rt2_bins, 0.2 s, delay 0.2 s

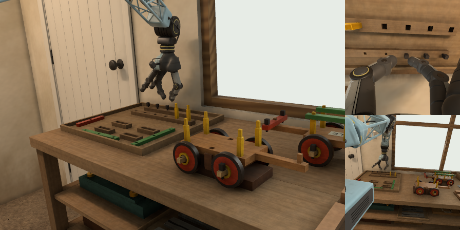R 928 155 915, -2 8 -100, -15 99 8, 22, tips 0 -24 176, 30 122 159, 0 22 178, -30 125 157. Camera 123 -890 1181, 60 76 -26, 77 -63 -6

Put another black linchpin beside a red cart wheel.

0 128 129 123 128 128 128 218 128 128 128 128 128 128 128 128 128 128 128 128
